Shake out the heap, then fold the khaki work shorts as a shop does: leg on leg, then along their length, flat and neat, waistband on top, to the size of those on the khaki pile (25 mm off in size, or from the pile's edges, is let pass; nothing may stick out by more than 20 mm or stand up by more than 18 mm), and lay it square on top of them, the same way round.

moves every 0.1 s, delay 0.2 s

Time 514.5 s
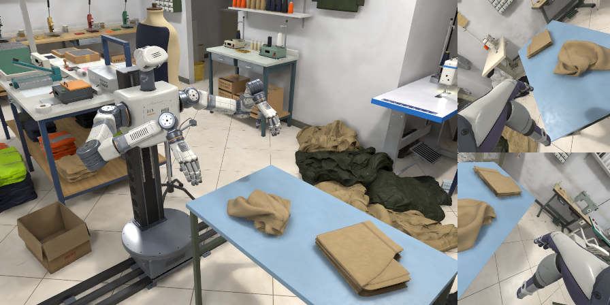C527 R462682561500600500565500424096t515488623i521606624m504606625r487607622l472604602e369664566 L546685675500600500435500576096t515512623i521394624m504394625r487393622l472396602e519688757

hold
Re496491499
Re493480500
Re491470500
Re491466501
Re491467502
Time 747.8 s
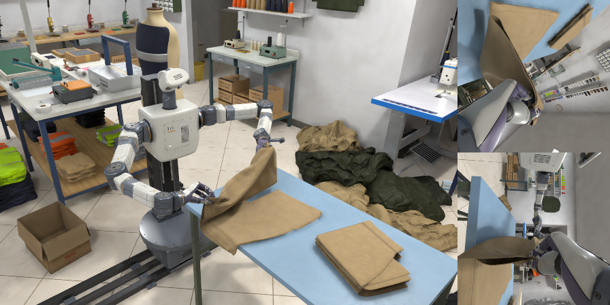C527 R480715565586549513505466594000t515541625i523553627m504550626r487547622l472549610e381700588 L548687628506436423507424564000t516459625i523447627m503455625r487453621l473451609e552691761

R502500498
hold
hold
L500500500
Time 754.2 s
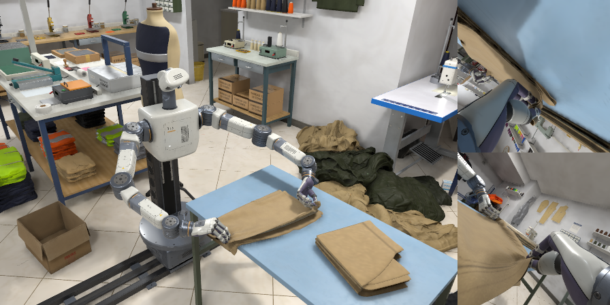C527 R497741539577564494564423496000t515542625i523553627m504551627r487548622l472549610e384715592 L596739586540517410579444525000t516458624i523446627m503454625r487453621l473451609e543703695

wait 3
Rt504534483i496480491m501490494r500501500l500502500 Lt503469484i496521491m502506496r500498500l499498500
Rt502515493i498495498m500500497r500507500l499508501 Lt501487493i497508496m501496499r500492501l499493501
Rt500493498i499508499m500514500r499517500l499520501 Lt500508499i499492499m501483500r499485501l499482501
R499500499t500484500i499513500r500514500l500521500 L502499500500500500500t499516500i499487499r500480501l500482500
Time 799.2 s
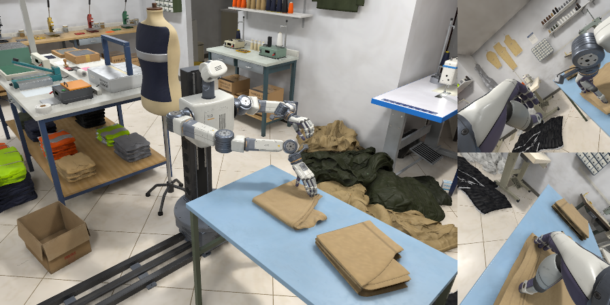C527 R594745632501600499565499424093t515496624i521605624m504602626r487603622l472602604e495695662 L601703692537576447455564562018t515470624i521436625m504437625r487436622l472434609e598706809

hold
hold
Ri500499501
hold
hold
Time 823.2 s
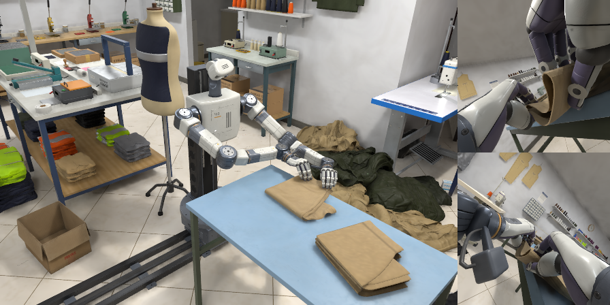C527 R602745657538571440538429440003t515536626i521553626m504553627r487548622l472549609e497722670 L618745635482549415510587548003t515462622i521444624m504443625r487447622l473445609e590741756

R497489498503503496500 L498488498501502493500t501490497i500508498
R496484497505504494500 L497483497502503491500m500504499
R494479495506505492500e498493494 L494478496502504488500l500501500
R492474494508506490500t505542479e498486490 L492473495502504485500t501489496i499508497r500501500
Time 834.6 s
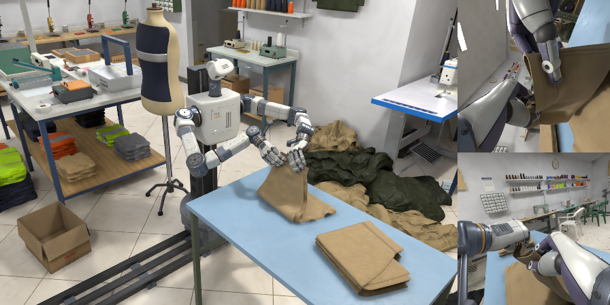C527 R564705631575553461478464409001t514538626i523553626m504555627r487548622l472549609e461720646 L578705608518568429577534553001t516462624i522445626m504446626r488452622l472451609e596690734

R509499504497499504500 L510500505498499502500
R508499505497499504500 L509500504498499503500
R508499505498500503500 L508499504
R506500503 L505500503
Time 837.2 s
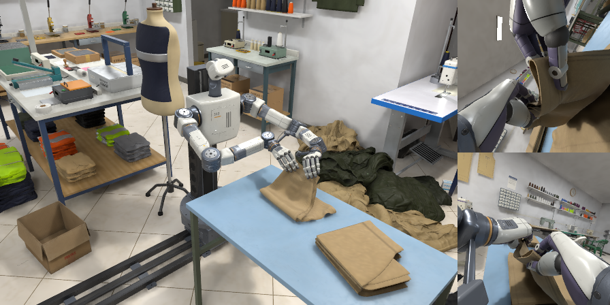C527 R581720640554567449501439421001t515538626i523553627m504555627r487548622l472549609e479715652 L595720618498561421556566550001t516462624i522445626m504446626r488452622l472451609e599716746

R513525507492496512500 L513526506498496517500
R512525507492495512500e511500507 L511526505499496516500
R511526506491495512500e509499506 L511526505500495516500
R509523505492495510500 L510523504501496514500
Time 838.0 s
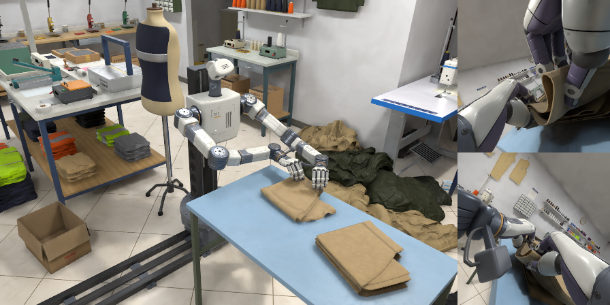C527 R590737644539569439528428437001t515538626i523554627m504555627r487547622l472549609e486716658 L604737622483555418521583552001t516462624i522445626m504446626r488452622l472451609e592733749

R501502500499500501500
L500500500
hold
R500500500
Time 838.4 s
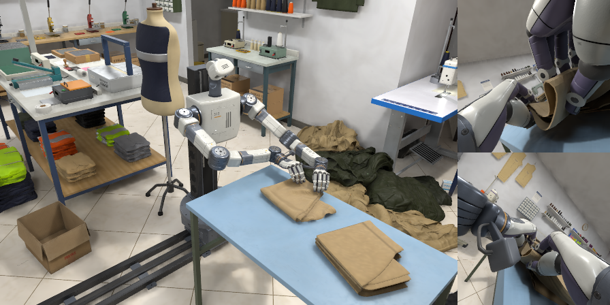C527 R591741645537568437534427441001t515539626i523554627m504555627r487547622l472549609e487717658 L605741623481554418513584553001t516462624i522445626m504446626r488452622l472451609e591735749

Rt504537482i496479491m501487493r500501500l500501501 Lt501487496i499509497m500504498r500499500l500498500
Rt502519491i498493497m500496496r500507500l499507501 Lt500496498i499502498m500498499r499493500l498491501
Rt500499497i498505498m500507498r500514500l500514501 L500500500500500501500t499505500i499494499m500492500r500488500l499485501
Rt500491499i498510500m500510499r500512500l501515500 Lt499509500i499491499m500490499r500486500l500485500
Rt500489499i499514499m500509499r501507499l501511500 Lt499509501i500491500m500491500r501490500
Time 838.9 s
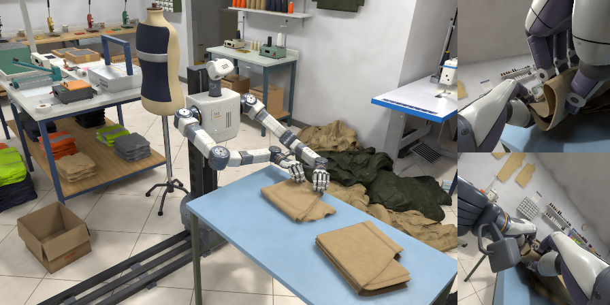C527 R591741645537568437534427441002t515538625i523555627m504555626r487551622l471553610e487717659 L605741623481555418513584553003t516462624i521444626m504444625r487448622l472446610e591735749

Rt500489500i499509499r500506500l501506499 Lt500507500i500495500m500496500r500494500l501495499
Rt500496500i500502499m500501500 Lt500502500
Rt500501500i500498500
Rr500501500 Lt500499500
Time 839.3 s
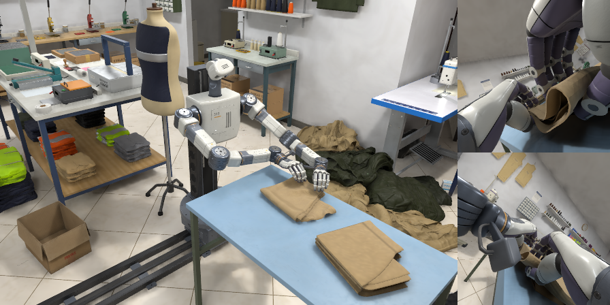C527 R591741645537568437534427441023t515529624i521567625m504565625r488561621l472566610e487717659 L605741623480554418512584553021t515471624i521435625m504435625r488437622l472434610e591735749

hold
Ri500499500
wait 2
R502500502 L502500501
R504500503 L504500503
R506501506 L507500506
R508501508 L509501508
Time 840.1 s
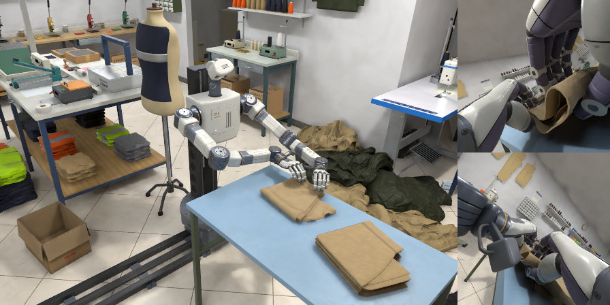C527 R591741645537568437534427441021t515529624i521564625m504565625r487565622l473567609e487717659 L605741623480554418512584553021t515471624i521435625m504435625r487435622l473433609e591735749

R511501510 L511501510
R512500511 L513501512t500499500i500499500r500503500l500504500
R513500513e514497511 L514500513t501495499i500501500m500501500r500504500l500505500
R513500514 L514499513t501491498i500504499m500502499r500504500
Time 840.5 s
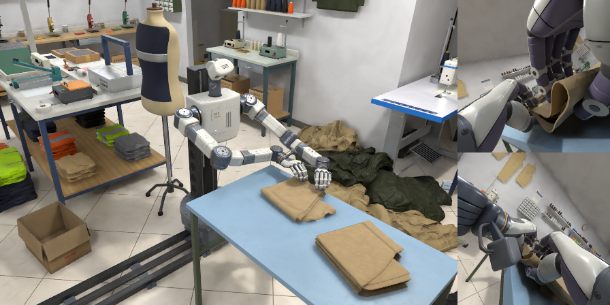C527 R593742647537568437534427441021t515529624i521564625m504565625r487565622l473567609e490717661 L607741625480554418512584553021t515471624i521435625m504435625r487435622l473433609e592735751

R512499514 L514499513t501489497i500505499m500503499
R511499515 L513499513t500493498r500502500l500501500
R508498514500499500500 L512498513501500499500t499507502i500497501m500498501r500496500l500495500
R505496514501499501500 L512496513502498499500r500495500l500495500
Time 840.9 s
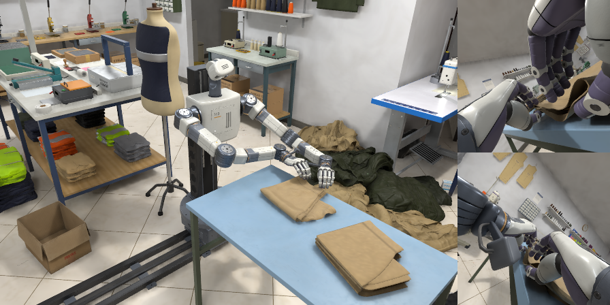C527 R599741653537568437534427441020t515529624i521564625m504565625r487565622l473567609e495717666 L613741630480554418512584553011t516464622i521438624m504437624r487440622l473438609e594735755

R502492513501499501500 L510492512i500497501m500498501
R500488513501498501500 L508488511502497500500
R498485511 L506485508502497500500
R496485509501499501500 L505485507502497500500
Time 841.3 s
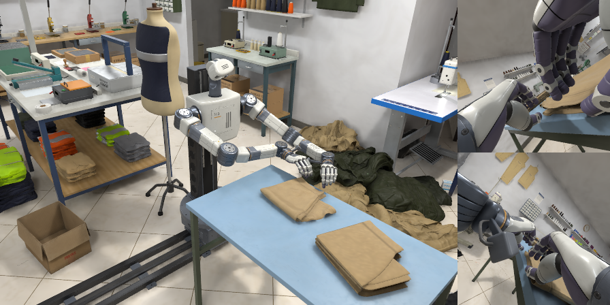C527 R601740658537569438535428441020t515529624i521564625m504565625r487565622l473567609e498717669 L618740635482556419512583555019t515470624i521436625m504436625r487436622l473433609e596735759

R496486508501499500500 L503486505502498500500
R496488507501499500500e499492496 L502488504
R497491505501499500500 L501490503501499499500
R497493503 L500494502
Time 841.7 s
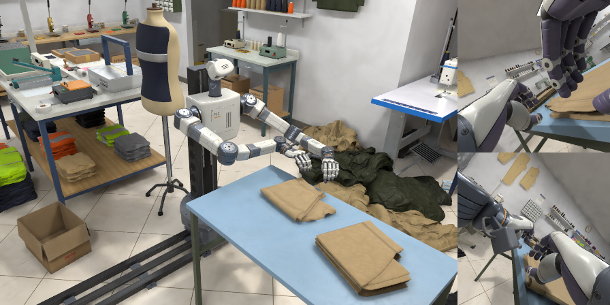C527 R600735662538570439537428441020t515529624i521564625m504565625r487565622l473567609e498715668 L620735638485558420510581557020t515471624i521436625m504436625r487435622l473433609e600732764

L500497501500499500500
L501499500
hold
hold
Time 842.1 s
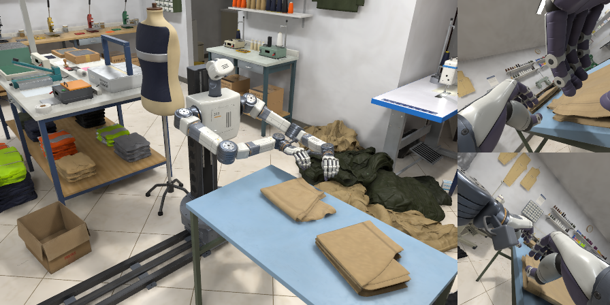C527 R599732664538570440538429440020t515529624i521564625m504565625r487565622l473567609e498713667 L620732639486559420510581558020t515471624i521436625m504436625r487435622l473433609e601730766

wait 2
Le495507497
Le491513494
Le487518491
Le486517490
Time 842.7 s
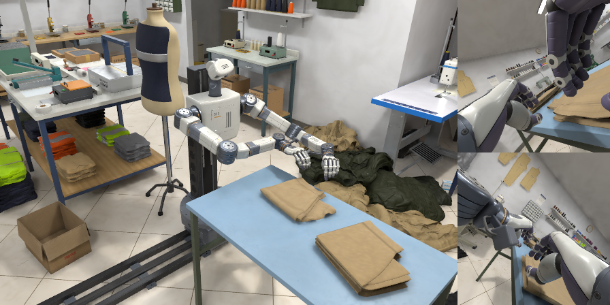C527 R599732663538570440538429440020t515529624i521564625m504565625r487565622l473567609e498713667 L620732639487558420510581558020t515471624i521436625m504436625r487435622l473433609e601731765

Le485517489
Le484516488
Re502490498 Le487512490
Re505477497
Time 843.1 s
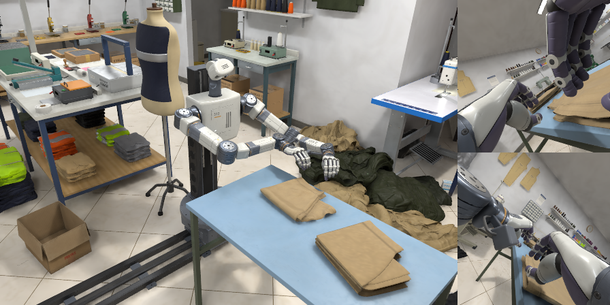C527 R599732663538570440538429440020t515529624i521564625m504565625r487565622l473567609e498713667 L620732639486559420510581558020t515471624i521436625m504436625r487435622l473433609e595737762

R500499501e506465496
Re507462498
Re508461501
R497498500e504468500 L500498500501500500500
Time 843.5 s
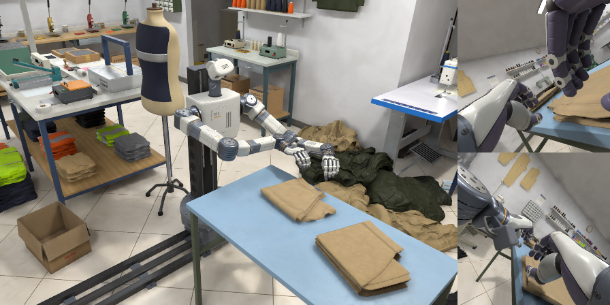C527 R599732663538570440537429441020t515529624i521564625m504565625r487565622l473567609e499706666 L620732639486559420510581558020t515471624i521436625m504436625r487435622l473433609e592740759

R492493500501499501500e497476495 L500494499501498500500e500499500
R484488500501497501500e488483486 L499489498502497500500e502497501
R477482500501495501500e480484479 L498484497503495499500e505493503
R468478499500494500500e472482474 L498481496505494499500e506493503
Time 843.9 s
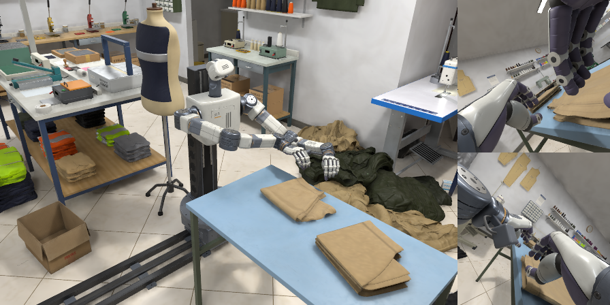C527 R598731664539570440538429441020t515529624i521564625m504565625r487565622l473567609e500694665 L620732639486559420510581558020t515471624i521436625m504436625r487435622l473433609e592740760

R460474498501492501500e463478469 L496477495506492499500e515482506
R452476494501491501500e452477465 L495477493507491500500
R448481489501490501500e443481464 L495477492507491500500
R446488484501489501500e436486466 L495481490506492500500
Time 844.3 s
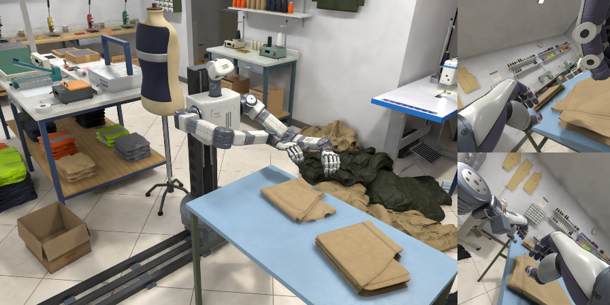C527 R587723664543571444543430443020t515529624i521564625m504565625r487565622l473567609e491687656 L619725637493564423505577564020t515471624i521436625m504436625r487435622l473433609e595737760

R446492480501489501500e429488469 L495484489505492500500
R447494478501489501500e427489476 L494488489505493500500
R448495477501489501500e424492483 L493490490505493501500
R448496475501489501500e417495488 L494489489505493501500
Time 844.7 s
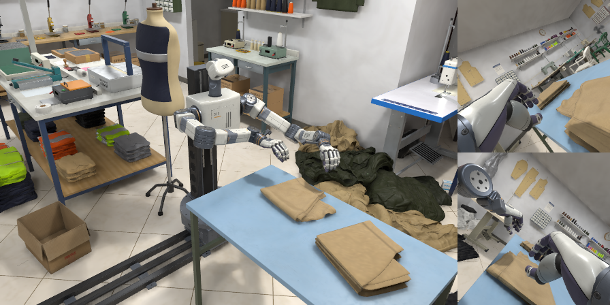C527 R567717658549572451551431449020t515529624i521564625m504565625r487565622l473567609e467681643 L618717634502570428498572570020t515471624i521436625m504436625r487435622l473433609e600729760

R448497474501490501500e413498494 L494491489505493500500
R448498474501490501500e414501503 L494491489504493500500
R449498475501490501500e414503511 L493493489504493500500
R448500475501489501500e415507520 L493492489504493501500
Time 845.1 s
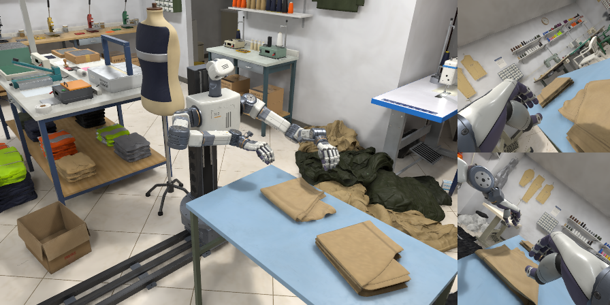C527 R550716651554573458558432455020t515529624i521564625m504565625r487565622l473567609e437678638 L616714631507574433492567573020t515471624i521436625m504436625r487435622l473433609e599727754

R448501475500489500500e417510527 L493492489504493501500
R448504474500489500500 L493494489503493501500
R449505475500490500500 L493494489503494500500
R449507474501490500500 L493495489503494500500
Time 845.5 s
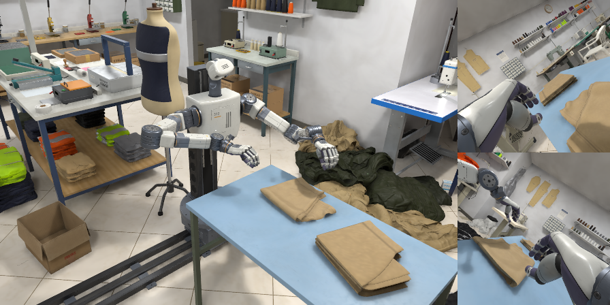C527 R528716640559574468565433464020t515529624i521564625m504565625r487565622l473567609e405681644 L614711626513578439484563576020t515471624i521436625m504436625r487435622l473433609e596725748

R449508474500490500500 L493496490503494501500
R456508478500491500500 L492497491502495501500
R469507484500493500500 L495497494502496500500
R482504491501495500500 L497499496
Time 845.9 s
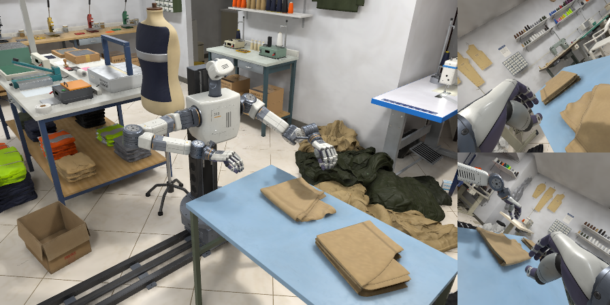C527 R509718631562574476569433473020t515529624i521564625m504565625r487565622l473567609e381686658 L611709622517580443477560577020t515471624i521436625m504436625r487435622l473433609e593723742

R488503493500497500500 L499499497501498500500
R488502493500497500500 L498500497
R487504493500497500500 L497498497500498500500
R485504492500497500500e493508508 L497499497501498500500
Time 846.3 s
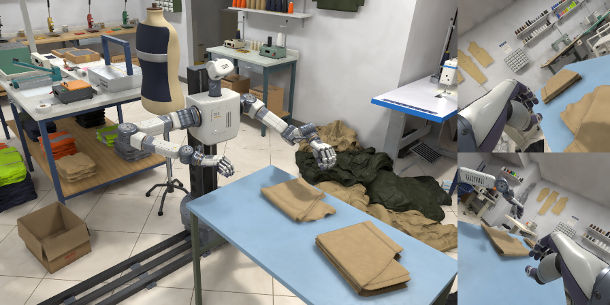C527 R500720627564574480571433478020t515529624i521564625m504565625r487565622l473567609e374687664 L610708621519581445474558577020t515471624i521436625m504436625r487435622l473433609e591722739

R486505493500498501500 L498500497e500497497
R490504494
R495500496
hold
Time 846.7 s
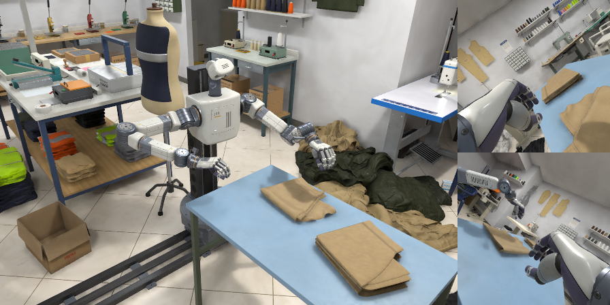C527 R495722624565574483571432481020t515529624i521564625m504565625r487565622l473567609e372689667 L609708619520582446472557577020t515471624i521436625m504436625r487435622l473433609e590722737

L500500501
hold
L500500500
L502500501 B500498500
L503500502 B500497500
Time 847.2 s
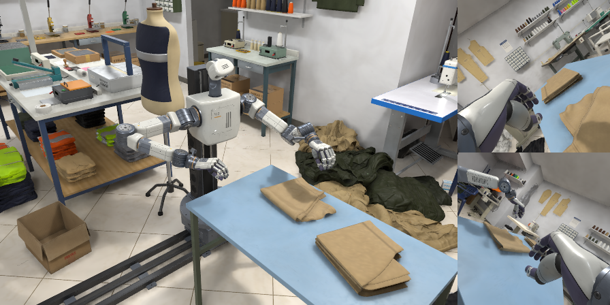C527 R493722623565574483572433481020t515529624i521564625m504565625r487565622l473567609e371690668 L608708619520582446472557577020t515471624i521436625m504436625r487435622l473433609e591721737

L504500503 B500496500
L504500503 B500495500
L506500505 B501493500
L506500505 B501491500
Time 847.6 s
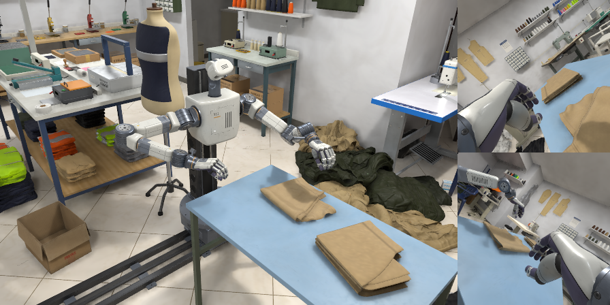C527 R492722622565574483572433481020t515529624i521564625m504565625r487565622l473567609e370690667 L608708619520582446472557577020t515471624i521436625m504436625r487435622l473433609e590721737

L508501506 B501490500
L508500507 B501490500
L510499508 B501489500
L511500509 B501488500
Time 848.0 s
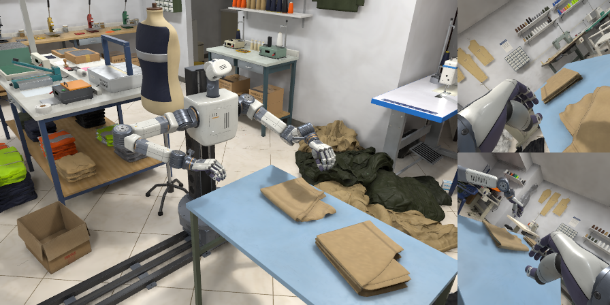C527 R490722620565574483572433481020t515529624i521564625m504565625r487565622l473567609e368690665 L608708619520582446472557577020t515471624i521436625m504436625r487435622l473433609e589722737

L511499510 B501486500
L511500510 B501486500
L513500511 B501485500
L514501511 B501484500
